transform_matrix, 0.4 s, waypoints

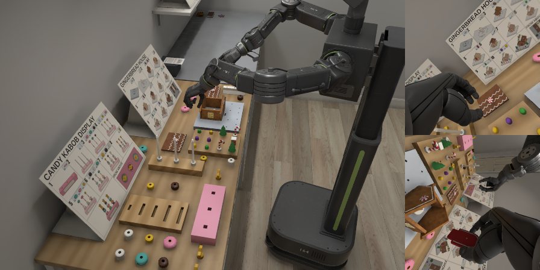R 567 34 232, 73 -1 -68, 5 100 5, 18, tips 15 19 104, 13 60 105, 5 38 52, -9 36 47, -18 35 42. L 562 316 201, 0 0 -100, -97 -26 0, 17, tips 13 -25 104, 20 -55 105, 5 -54 105, -8 -34 56, -18 -33 50. Base. Camera 37 1373 969, 33 -71 -62, -91 -41 -1
right matrix: -0.679 0.052 0.732 0.567 0.070 0.998 -0.006 0.034 -0.731 0.048 -0.681 0.232; gripper: 0.018; thumb: 0.015 0.019 0.104; index: 0.013 0.060 0.105; middle: 0.005 0.038 0.052; ring: -0.009 0.036 0.047; little: -0.018 0.035 0.042
left matrix: 0.256 -0.967 0.003 0.562 -0.967 -0.256 -0.003 0.316 0.004 -0.002 -1.000 0.201; gripper: 0.017; thumb: 0.013 -0.025 0.104; index: 0.020 -0.055 0.105; middle: 0.005 -0.054 0.105; ring: -0.008 -0.034 0.056; little: -0.018 -0.033 0.050
base: 0.000 0.000 0.000

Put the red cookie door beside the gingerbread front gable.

right matrix: -0.617 -0.185 0.765 0.503 -0.108 0.983 0.150 0.079 -0.779 0.010 -0.627 0.157; gripper: 0.003; thumb: 0.014 0.033 0.101; index: 0.015 0.045 0.102; middle: 0.005 0.038 0.053; ring: -0.009 0.035 0.047
left matrix: 0.256 -0.967 0.003 0.562 -0.967 -0.256 -0.003 0.316 0.003 -0.002 -1.000 0.201; gripper: 0.018; little: -0.017 -0.033 0.051
